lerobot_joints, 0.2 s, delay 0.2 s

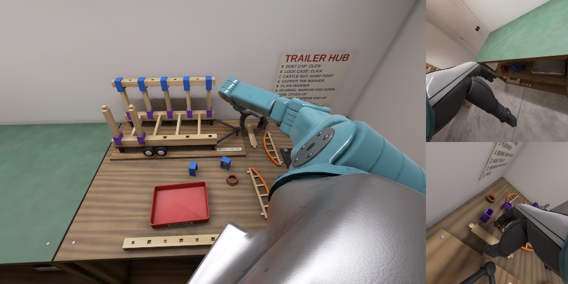R joints 29 63 -22 65 34 -104 129, 335 -682 47, 5 -7 -100, -79 -61 1, 52, tips 15 13 124, 21 80 126, 4 80 125. L joints 51 74 -32 117 65 -78 35, 472 378 241, 0 0 -100, -100 0 0, 96, tips 15 12 123, 21 -106 124, 4 -106 125. Torso joints 362. Base. Head -54 44. Camera 98 -67 563, 42 -59 -69, -81 -58 0
{"right_j1.pos": 29.5, "right_j2.pos": 63.1, "right_j3.pos": -22.1, "right_j4.pos": 65.1, "right_j5.pos": 33.8, "right_j6.pos": -104.2, "right_j7.pos": 128.5, "right_grip.pos": 54, "right_thumb_x.pos": 15.3, "right_thumb_y.pos": 13.2, "right_thumb_z.pos": 124.1, "right_index_x.pos": 21.1, "right_index_y.pos": 79.9, "right_index_z.pos": 125.6, "right_middle_x.pos": 4.3, "right_middle_y.pos": 80.0, "right_middle_z.pos": 125.1, "left_j1.pos": 51.0, "left_j2.pos": 74.5, "left_j3.pos": -32.4, "left_j4.pos": 117.0, "left_j5.pos": 65.3, "left_j6.pos": -77.6, "left_j7.pos": 35.4, "left_grip.pos": 100, "left_thumb_x.pos": 15.2, "left_thumb_y.pos": 12.0, "left_thumb_z.pos": 123.1, "left_index_x.pos": 21.2, "left_index_y.pos": -105.7, "left_index_z.pos": 124.2, "left_middle_x.pos": 4.1, "left_middle_y.pos": -106.2, "left_middle_z.pos": 125.3, "t1.pos": 361.9, "forward.pos": 0.0, "left.pos": 0.0, "turn_left.pos": 0.0, "pan.pos": -54.4, "tilt.pos": 43.5}

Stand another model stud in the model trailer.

{"right_j1.pos": 30.3, "right_j2.pos": 60.1, "right_j3.pos": -23.2, "right_j4.pos": 59.9, "right_j5.pos": 31.7, "right_j6.pos": -100.7, "right_j7.pos": 128.2, "right_grip.pos": 37, "right_thumb_x.pos": 15.4, "right_thumb_y.pos": 20.8, "right_thumb_z.pos": 124.2, "right_index_x.pos": 21.0, "right_index_y.pos": 69.9, "right_index_z.pos": 125.6, "right_middle_x.pos": 4.3, "right_middle_y.pos": 71.0, "right_middle_z.pos": 125.1, "left_j1.pos": 51.0, "left_j2.pos": 74.5, "left_j3.pos": -32.4, "left_j4.pos": 117.0, "left_j5.pos": 65.4, "left_j6.pos": -77.6, "left_j7.pos": 35.4, "left_grip.pos": 100, "left_thumb_x.pos": 15.2, "left_thumb_y.pos": 12.0, "left_thumb_z.pos": 123.1, "left_index_x.pos": 21.2, "left_index_y.pos": -105.7, "left_index_z.pos": 124.2, "left_middle_x.pos": 4.1, "left_middle_y.pos": -106.2, "left_middle_z.pos": 125.3, "t1.pos": 361.9, "forward.pos": 0.0, "left.pos": 0.0, "turn_left.pos": 0.0, "pan.pos": -54.4, "tilt.pos": 43.5}
